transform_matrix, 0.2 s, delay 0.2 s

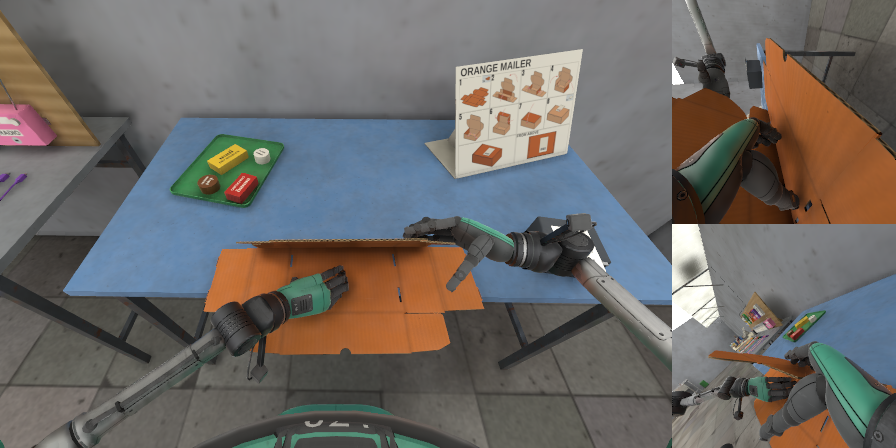R 364 -164 164, -43 88 -20, 89 45 7, 96, tips 15 -12 123, 21 106 124, 4 106 125, -12 107 121, -28 104 103. L 389 42 9, 77 -4 -63, 1 100 -6, 87, tips 6 2 124, 14 -100 124, 3 -99 125, -12 -101 122, -28 -100 105. Base. Head 0 48. Camera 97 0 577, 63 0 -77, 0 -100 0
right matrix: -0.150 0.889 -0.433 0.364 0.153 0.453 0.878 -0.164 0.977 0.066 -0.204 0.164; gripper: 0.096; thumb: 0.015 -0.012 0.123; index: 0.021 0.106 0.124; middle: 0.004 0.106 0.125; ring: -0.012 0.107 0.121; little: -0.028 0.104 0.103
left matrix: -0.635 0.008 0.772 0.389 -0.038 0.998 -0.041 0.042 -0.771 -0.055 -0.634 0.009; gripper: 0.087; thumb: 0.006 0.002 0.124; index: 0.014 -0.100 0.124; middle: 0.003 -0.099 0.125; ring: -0.012 -0.101 0.122; little: -0.028 -0.100 0.105
base: 0.000 0.000 0.000
head: -0.001 0.836

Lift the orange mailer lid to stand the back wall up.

right matrix: -0.307 0.870 -0.386 0.322 0.210 0.457 0.864 -0.164 0.928 0.184 -0.323 0.130; index: 0.020 0.105 0.124; middle: 0.004 0.107 0.125; ring: -0.013 0.106 0.122; little: -0.029 0.105 0.102
left matrix: -0.656 -0.003 0.755 0.390 -0.021 1.000 -0.014 0.044 -0.755 -0.025 -0.656 -0.006; gripper: 0.089; thumb: 0.015 0.004 0.124; index: 0.021 -0.099 0.125; middle: 0.004 -0.100 0.125
head: -0.001 0.834
